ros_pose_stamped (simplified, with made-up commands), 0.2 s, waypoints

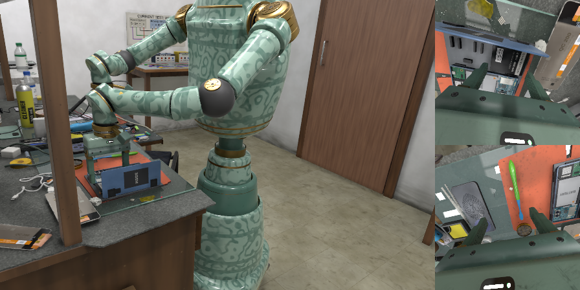R 451 -124 106, 0 1 -100, -2 100 1, 90. L 513 113 47, 0 0 -100, 100 2 0, 81. Base. Camera 737 920 450, -55 -76 -35, -82 57 6
right_pose: {position: {x: 0.4510, y: -0.1244, z: 0.1058}, orientation: {x: -0.009, y: 1.000, z: 0.005, w: 0.002}}
right_gripper: {position: 0.0896}
left_pose: {position: {x: 0.5129, y: 0.1133, z: 0.0466}, orientation: {x: -0.702, y: -0.712, z: -0.001, w: 0.001}}
left_gripper: {position: 0.0805}
base: {forward: 0.0000, left: 0.0000, turn_left: 0.000}

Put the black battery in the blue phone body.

right_pose: {position: {x: 0.4510, y: -0.1242, z: 0.1058}, orientation: {x: -0.009, y: 1.000, z: 0.005, w: 0.002}}
left_pose: {position: {x: 0.5112, y: 0.1291, z: 0.0391}, orientation: {x: -0.703, y: -0.712, z: 0.001, w: 0.000}}
base: {forward: 0.0000, left: -0.0002, turn_left: 0.000}
